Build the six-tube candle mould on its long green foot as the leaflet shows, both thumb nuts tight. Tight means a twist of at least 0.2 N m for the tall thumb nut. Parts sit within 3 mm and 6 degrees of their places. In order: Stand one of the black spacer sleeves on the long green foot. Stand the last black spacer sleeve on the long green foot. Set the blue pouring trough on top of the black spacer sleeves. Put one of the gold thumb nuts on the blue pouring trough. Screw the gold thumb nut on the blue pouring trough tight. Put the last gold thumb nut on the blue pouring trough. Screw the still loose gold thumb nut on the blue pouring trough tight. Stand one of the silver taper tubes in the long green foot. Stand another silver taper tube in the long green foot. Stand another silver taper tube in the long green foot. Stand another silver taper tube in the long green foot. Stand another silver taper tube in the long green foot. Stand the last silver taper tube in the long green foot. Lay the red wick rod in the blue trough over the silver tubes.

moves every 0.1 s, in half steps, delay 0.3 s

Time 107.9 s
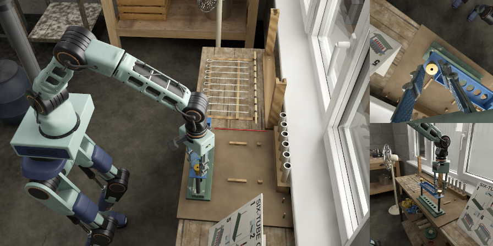C548 R498754428500600499418501558035e421645446

R500500500500392500500
R500502500500392500500
R500502500500392500500
R498500500500416500500
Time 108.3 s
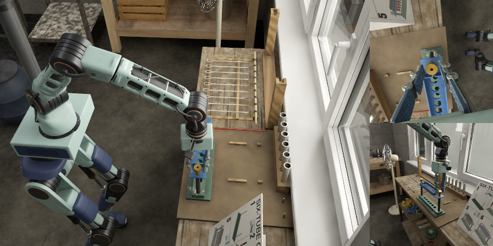C548 R498754428500600500402500480035e419647439

R500500500500460500500
hold
R500500500
hold
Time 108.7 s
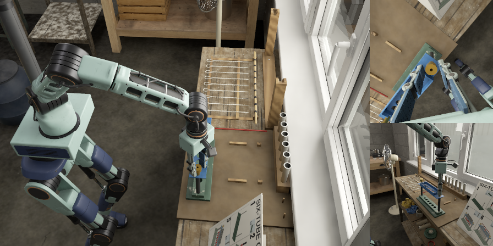C548 R498754428500600500438500422035e418649434

hold
R500500500500502500478
hold
hold
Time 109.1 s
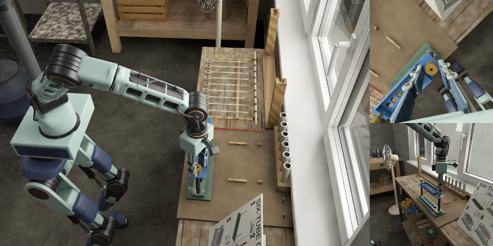C548 R498754428500600500438500422035e417649434

hold
R500500500500506500500
R500500500500544500500
R500500500500586500500
